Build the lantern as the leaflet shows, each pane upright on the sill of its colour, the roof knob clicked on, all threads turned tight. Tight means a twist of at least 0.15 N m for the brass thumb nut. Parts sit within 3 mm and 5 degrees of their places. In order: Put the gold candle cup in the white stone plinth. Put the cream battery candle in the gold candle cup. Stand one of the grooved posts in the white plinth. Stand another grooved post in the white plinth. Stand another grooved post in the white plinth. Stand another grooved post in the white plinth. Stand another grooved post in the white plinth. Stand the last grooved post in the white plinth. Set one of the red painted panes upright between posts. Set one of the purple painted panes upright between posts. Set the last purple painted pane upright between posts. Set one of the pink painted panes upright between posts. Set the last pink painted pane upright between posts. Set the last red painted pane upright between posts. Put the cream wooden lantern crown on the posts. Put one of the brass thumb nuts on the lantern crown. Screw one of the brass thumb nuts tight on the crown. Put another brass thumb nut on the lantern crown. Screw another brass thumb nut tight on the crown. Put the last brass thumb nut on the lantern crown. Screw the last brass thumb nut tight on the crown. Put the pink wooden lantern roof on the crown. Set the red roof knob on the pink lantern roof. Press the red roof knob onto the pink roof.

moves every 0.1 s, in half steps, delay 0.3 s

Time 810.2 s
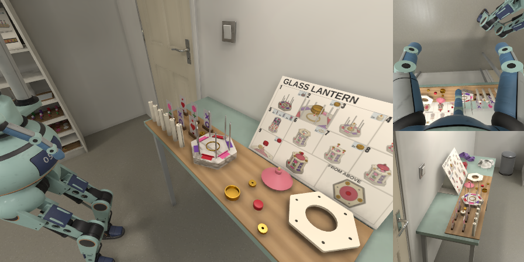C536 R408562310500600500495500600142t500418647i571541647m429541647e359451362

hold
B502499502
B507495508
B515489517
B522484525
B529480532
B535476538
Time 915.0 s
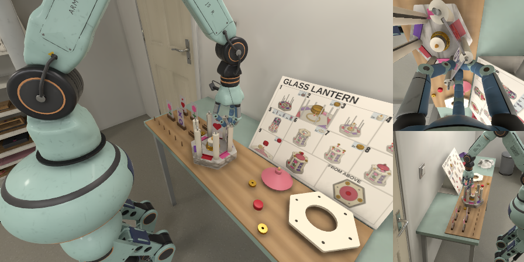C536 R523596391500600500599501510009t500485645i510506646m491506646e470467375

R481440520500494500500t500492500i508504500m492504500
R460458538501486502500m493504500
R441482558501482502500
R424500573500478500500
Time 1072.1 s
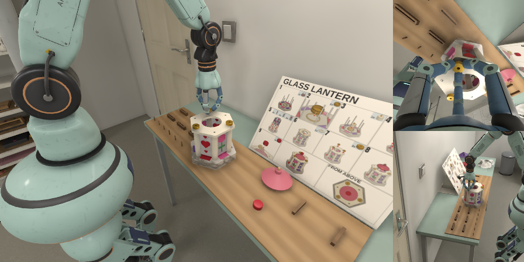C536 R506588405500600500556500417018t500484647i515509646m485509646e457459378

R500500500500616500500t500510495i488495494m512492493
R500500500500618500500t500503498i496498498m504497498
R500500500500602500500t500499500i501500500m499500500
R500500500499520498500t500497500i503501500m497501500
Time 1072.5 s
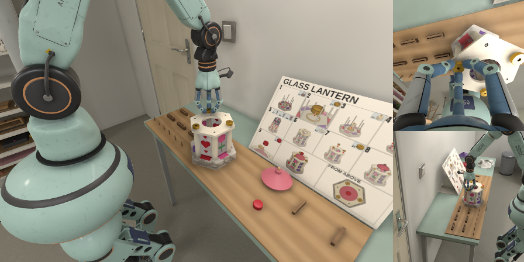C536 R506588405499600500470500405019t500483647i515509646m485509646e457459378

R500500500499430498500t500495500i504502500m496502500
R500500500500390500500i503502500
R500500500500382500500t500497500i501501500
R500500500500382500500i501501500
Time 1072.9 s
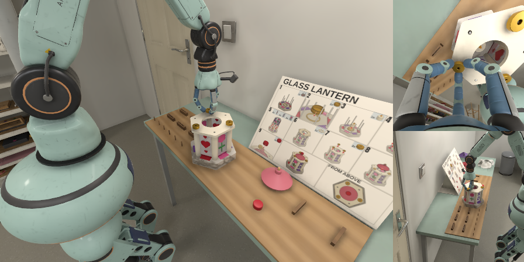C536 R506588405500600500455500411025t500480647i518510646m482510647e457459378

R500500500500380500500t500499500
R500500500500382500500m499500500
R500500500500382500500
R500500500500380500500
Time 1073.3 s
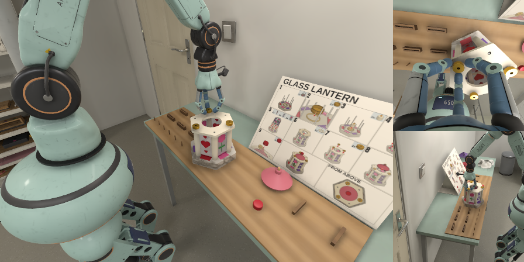C536 R506588405500600500531500405030t500477647i520512646m480511647e457459378

R500500500500382500500
R500500500500384500500
R500500500500380500500
R500500500500380500500
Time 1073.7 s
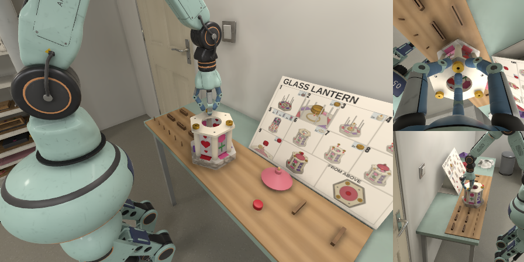C536 R506588405500600500597500476031t500477647i520512646m480511647e457459378

R500500500500384500500
R500500500500382500500
R500500500500380500500
R500500500499382498500
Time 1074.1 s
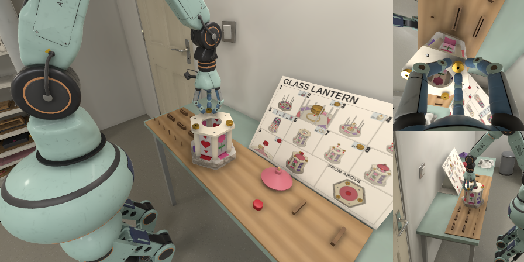C536 R506588405500600500579500561031t500477647i520512646m480511647e457459378

R500500500499382498500
R500500500498382501500
R500500500498382501500
R500500500500382500500
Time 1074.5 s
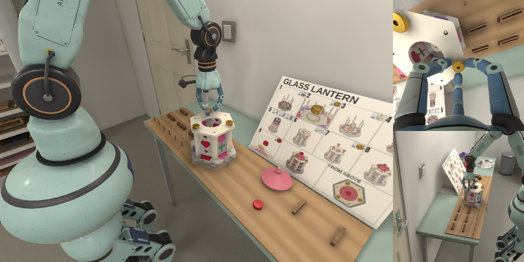C536 R506588405500600500501500600031t500477647i520512646m480511647e457459378

R500500500500382500500
R500500500500384500500
R500500500500384500500t500505500i497498500m505498500
R500500500500382500500
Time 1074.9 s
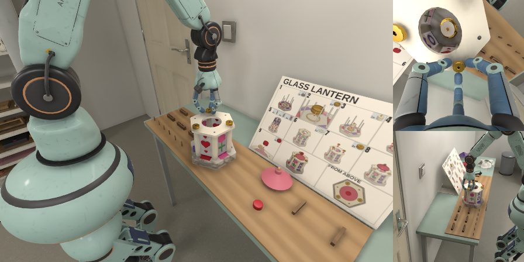C536 R506588405500600500429500571031t500477647i520512646m480511647e457459378

R500500500500390500500t500505500i497498500m505498500
R500500500502432499500t500505500i496498500m505497500
Rt500501500i496498500m502498500
R500500500500498500500t500501499i500499500
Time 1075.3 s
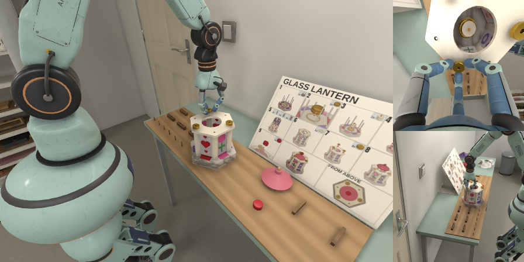C536 R506588405500600499402499480023t500481647i518510646m484510647e457459378

Rt500506497i495496497m508496496
R500500500500508500500t500512495i489493494m514493492
R500500500500550500500t500516492i482489489m520489487
R500500500500594500500t500514494i484491491m518490490
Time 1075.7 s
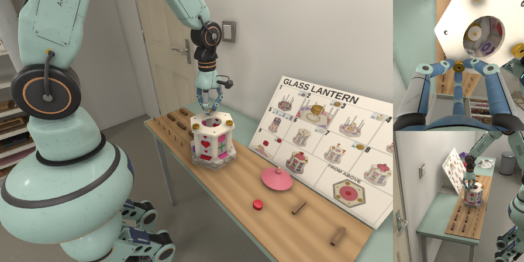C536 R506588405500600500404500471022t500481647i517510647m484509648e457459378

R499500498500614500500t500514493i482492490m518489489
R499498498500618500500t500516492i479492489m519487488
R498498501500618500500t500517491i477491487m521485486
R498498501500620500500t500518490i476491486m522484485
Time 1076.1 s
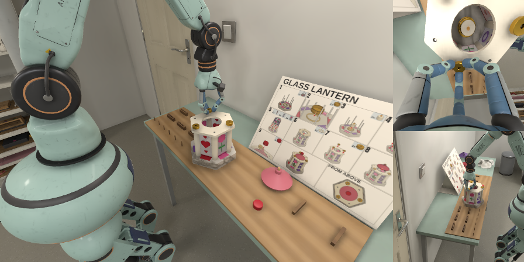C536 R506588405500600500404500529018t500484646i517507646m486510646e457459378

R498498501500618500500
R498498501500618500500
R501498502501620502500
R501498502501618502500
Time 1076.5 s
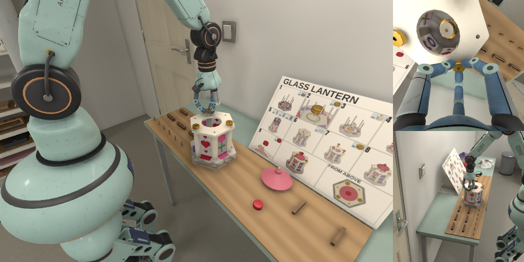C536 R506588405500600500463500593018t500484646i516507646m486509646e457459378

R501498502500616500500
R501498502500618500500
R501498502500620500500
R501498502500620500500i476492486m522484484
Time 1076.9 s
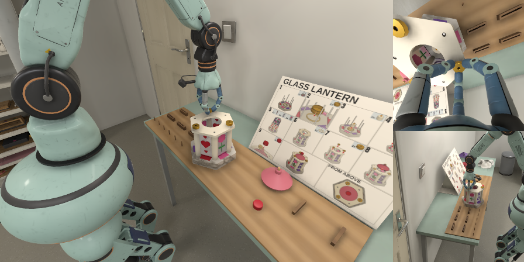C536 R506588405499600500540501592018t500484646i516507646m486509646e457459378

R501498502499618498500
R503498501501618497500
R503498501502618499500
R502498499500618500500
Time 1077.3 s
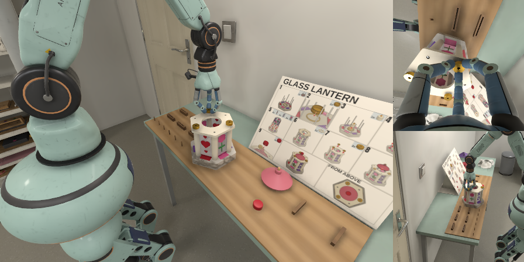C536 R506588405499600499597501526018t500484646i515508645m485508646e457459378

R502500499500620500500
R502500499500618500500
R500498500500618500500
R500498500500620500500
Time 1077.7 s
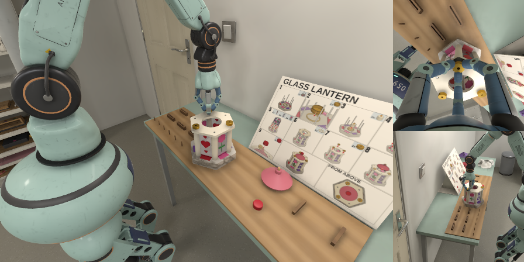C536 R506588406500600500573500431018t500484646i514508645m485508646e457459378

R500498500500616500500
R499498498500610500500
R499498498499570498500t500513494i483497492m517488490
Rm516487490
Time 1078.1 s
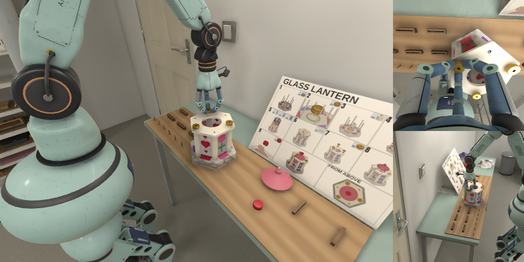C536 R506588406499600500503500400017t500484646i515508645m485508646e457459378

R500498500500504500500t500514493i480498490m518484488
Rt500516492i477496488m520483486
Rt500518491i474495486m522481484
hold
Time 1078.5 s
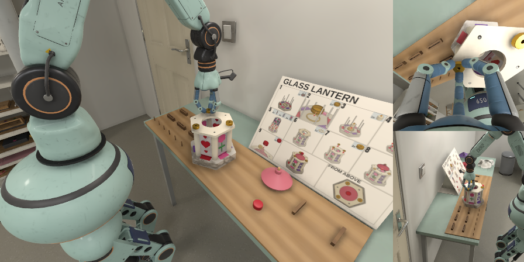C536 R506588406500600500462500407018t500484646i516507646m486510646e457459378

Ri474496486
Rm521481484
R499498498
hold
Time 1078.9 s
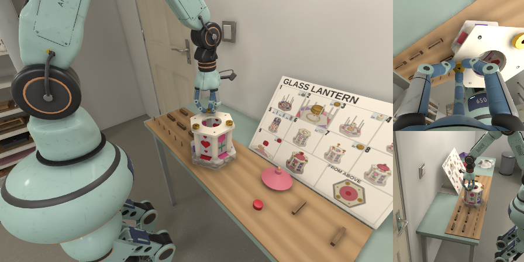C536 R506588406500600500463500407017t500484646i516507646m486510646e457459378

hold
R499498498500550500500
R499496498500592500500
R497496499500570500500i474497486m521480484
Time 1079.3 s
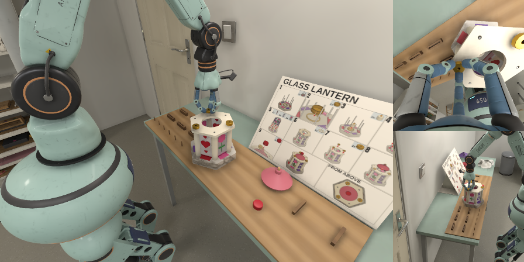C536 R506588406500600500463500407017t500484646i515507646m486510646e457459378

R497498499500526500500
hold
hold
R498496501t500509496i487496494m511490493
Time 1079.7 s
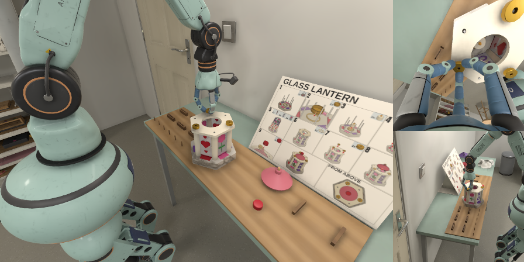C536 R506588405500600500426500433017t500484646i516507646m486510646e457459378

R498494501500492500500t500501500i499500500m501500500
R499496498500450500500t500498500i502501500m498501500
R499498498500406500500t500496500i503503500m496502500
R500500500500386500500t500496499i503503499m496502499
R500500500500382500500i502502500
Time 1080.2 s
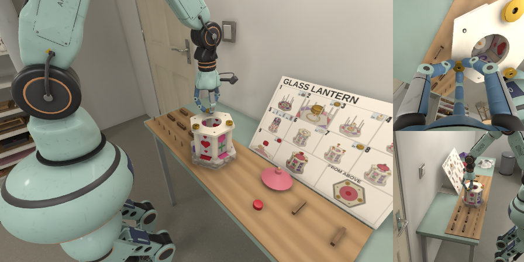C536 R506587405500600500431500428020t500483647i517507646m485511647e457459378

R500500500500384500500t500498500
R500500500500382500500t500498500i500501500m498500500
R500500500500380500500i500502500
R500500500500382500500m499499500
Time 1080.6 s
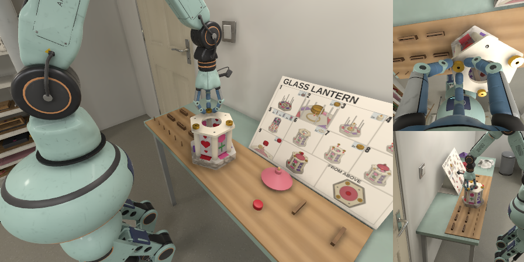C536 R506587405500600500520500402028t500478646i520509646m481513646e457459378

R500500500500384500500
R500500500500382500500i501501500
R500500500500382500500i501501500
R500500500500382500500
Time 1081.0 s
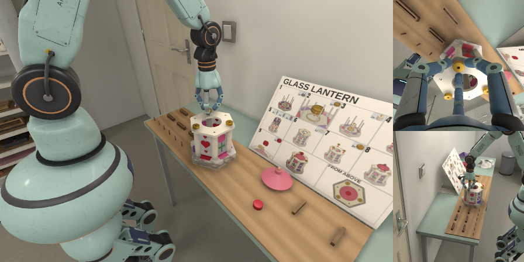C536 R506587405500600500590500455030t500477646i520511646m480512646e457459378

R500500500500384500500i500500501
R500500500500382500500
R500500500500382500500
R500500500500384500500t500504500i496497500m504498500
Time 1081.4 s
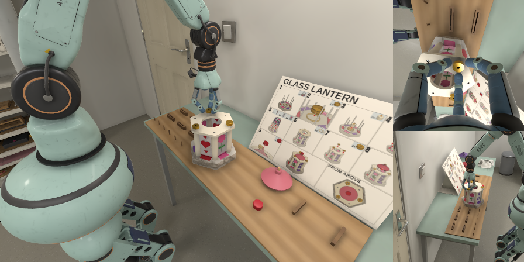C536 R506587405500600500595500532031t500477646i521512646m480512646e457459378

R500500500498384501500i495497500
R500500500498390501500t500504500m504498500
R500500500500430500500t500504500i495498500m504497500
R500500500t500504500i499500499m504497500
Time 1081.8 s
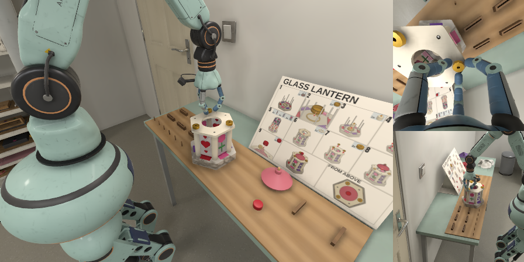C536 R506587405500600500534500594027t500479646i519511647m481511646e457459378

Rt500499500i500499499m501499500
Rt500504498i493495496m506497497
Rt500508496i487492494m511494494
Rt500509496i487492494m511494494
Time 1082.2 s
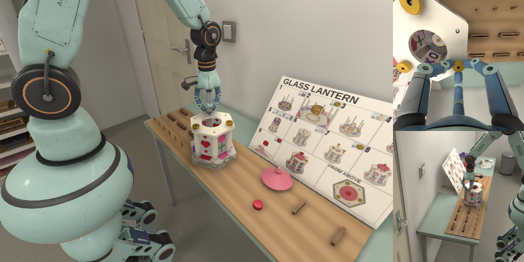C536 R506587405500600500493500600021t500481646i516510647m484509647e457459378

hold
R500502500
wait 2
R500500500500550500500t500511496i486491493m513493493
R500500500500590500500t500512494i484490491m515491491
R500502500500566500500t500513494i483491491
Ri482494491m512487492
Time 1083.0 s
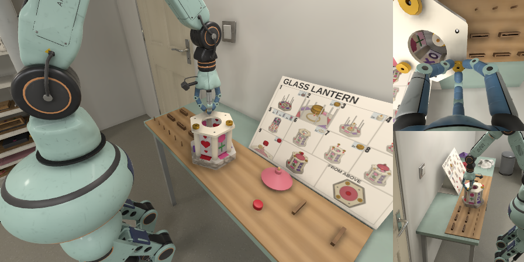C536 R506588405500600500498500600019t500482646i515509646m485509646e457459378

R500500500500504500500t500515493i478494489m512484491
Rt500516492i476494487m514481489
Rt500513493i481493490m513488491
Rt500505498i493498497m504495497
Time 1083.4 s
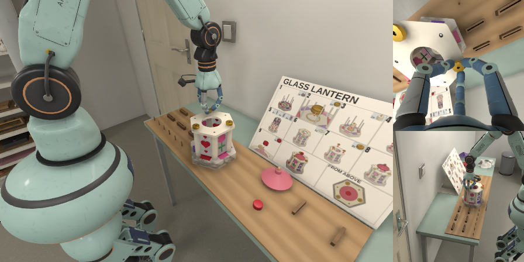C536 R506588405500600500537500593018t500483646i517505646m489512645e457459378

R498498501t500499500i501500500m499501500
Rt500497500i503502500m497501500
Rt500495500i504503500m495502500
Rt500494500i505506500m493500500
Ri503505500m492499501
Rt500504500i495501500m500495501
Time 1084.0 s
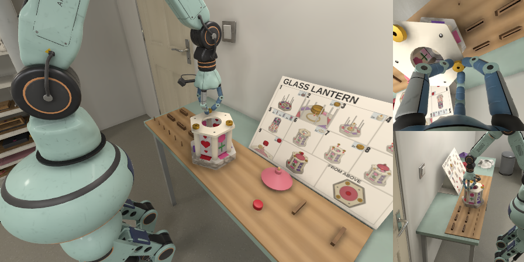C536 R506587405500600500537500593025t500479646i519507646m486514645e457459378

Rt500504500i495499500m501496501
R500502500t500505500m503497500
Rt500504500i496498500m504497500
Rt500504500i496498500m504498500
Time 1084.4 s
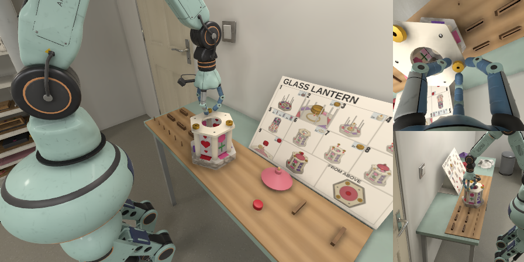C536 R506587405500600500537500593026t500479646i518510647m482511647e457459378

Rt500499500i496498500m500501500
R500500500500508500500t500503499i496498498m504497498
R500502500500550500500t500511495i487493493m514492493
R500502500500594500500t500515493i483491490m518489490
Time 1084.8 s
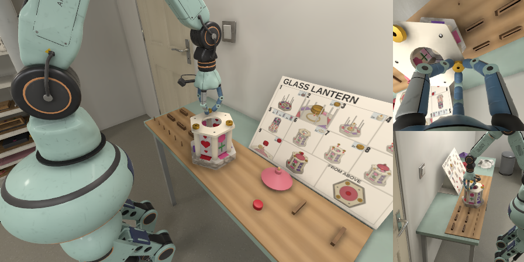C536 R506588405500600500537500593022t500481647i516509647m484510647e457459378

R500500500500614500500t500515493i482491490m518488490
R500500500500610500500t500512494i482495491m514487491
R502498499500568500500i481499491m511483491
R502498499500524500500t500514493i477502489m510479489
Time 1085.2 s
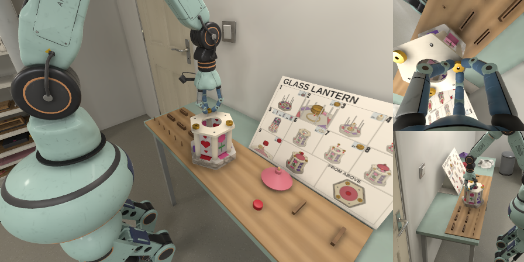C536 R506588405500600500576500565018t500483646i516504646m487512646e457459378

Rt500516492i474502488m511476488
Rt500518491i471502486m512473486
R502498499t500514493i478499489m512480489
Rt500505498i493500497m504494497
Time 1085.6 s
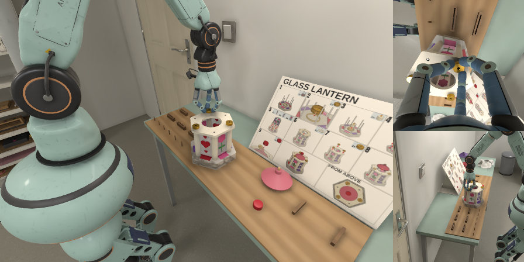C536 R506588406500600499596501529018t500483646i516500645m491515645e457459378

R502496499t500499500i501501500m499501500
Rt500497500i503502500m497501500
Rt500495500i504503500m495502500
Rt500493500i506508501m491501501
Rt500495500i503510501m491498501
R500496500t500498500i501509501m493496501
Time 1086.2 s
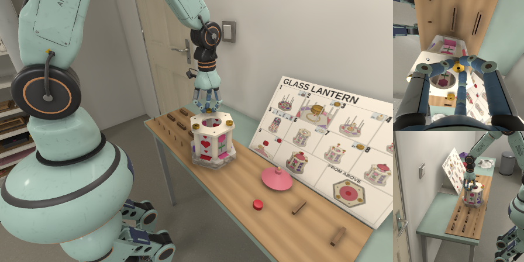C536 R506587405500600499596501529023t500481646i519500645m490517645e457459378

R500478500
R501458497m498498500
R513446485
R530444469i500501500
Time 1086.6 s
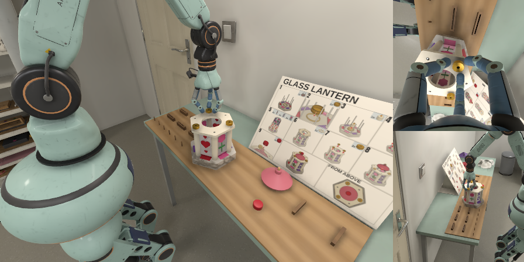C536 R506586405500600499596500529034t500475646i522510646m480514646e456458377

R553466444
R571496425
R580520416
R581536414
